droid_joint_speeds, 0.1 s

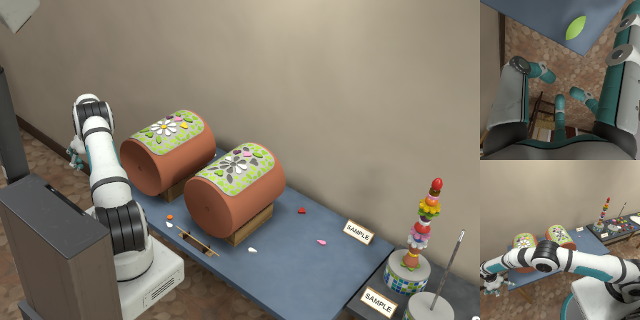R joints -61 71 52 7 51 -96, 394 661 38, -3 15 -99, -89 45 9, 34, tips 0 -25 133, 111 -36 131, 15 20 132, -15 20 133, -113 -37 129. Torso joints 649. Base. Camera -457 -771 1298, 61 50 -61, 66 -75 4

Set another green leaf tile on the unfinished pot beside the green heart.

[0.00, -0.08, 0.18, 0.00, -0.09, 1.53, 0.79, 0.000, 0.000, 0.000, 0.000, 0.000, 0.000, 0.000, 0.000, 0.000, 0.000, 0.000, 0.000, 0.000, 0.000, 0.000, 0.000, 0.000, 0.000, 0.00]
